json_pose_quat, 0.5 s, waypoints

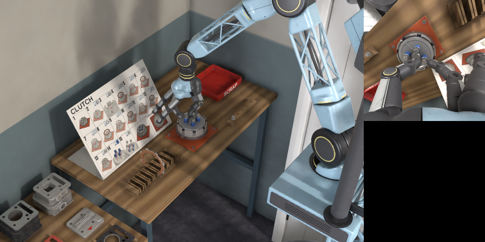R 667 51 118, 1 0 -100, 57 82 0, 13, tips 0 -20 175, 30 118 162, 0 17 178, -30 119 161. Base. Camera -359 1367 1486, 48 -60 -65, -78 -63 1
{"arm": {"position": [0.667, 0.051, 0.118], "rotation": [0.002, 0.301, 0.954, 0.002], "gripper": 0.013, "thumb": [0.000, -0.020, 0.175], "index": [0.030, 0.118, 0.162], "middle": [0.000, 0.017, 0.178], "ring": [-0.030, 0.119, 0.161]}, "base": [0.000, 0.000, 0.000]}

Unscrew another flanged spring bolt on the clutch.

{"arm": {"position": [0.667, 0.050, 0.118], "rotation": [0.001, 0.718, 0.696, 0.004], "gripper": 0.015, "index": [0.030, 0.124, 0.157], "middle": [0.000, 0.018, 0.178], "ring": [-0.030, 0.125, 0.157]}}
